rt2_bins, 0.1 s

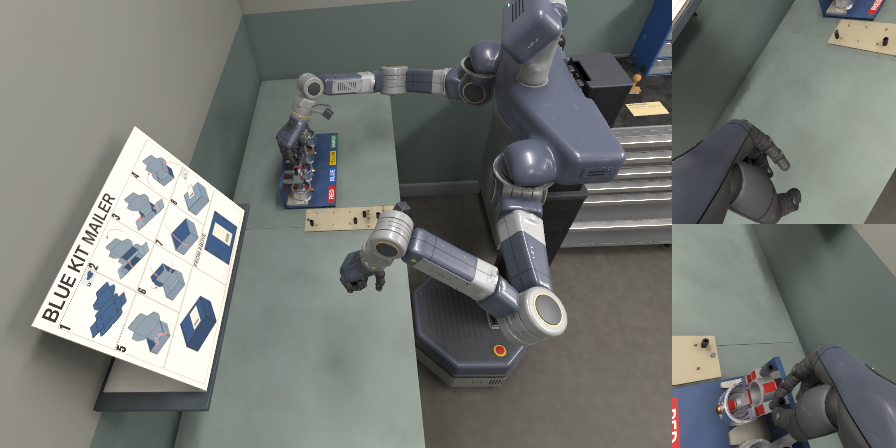R 645 -159 158, 0 0 -100, 69 72 0, 1, tips 12 35 124, 18 58 126, 7 45 72, -9 41 65, -21 40 57. L 419 372 241, -24 11 -96, -88 40 26, 12, tips 15 -27 124, 15 -65 125, 7 -43 74, -10 -40 66, -22 -39 60. Base. Camera 410 880 1074, 8 -64 -77, -100 -2 -9

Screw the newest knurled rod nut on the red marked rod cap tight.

0 128 128 128 128 128 128 255 127 125 129 127 131 129 128 128 128 128 128 128 128 128 128 128 128 128 128 128 128 224 128 128 128 128 128 128 128 128 128 128 128 128 128 128 128 128 128 128
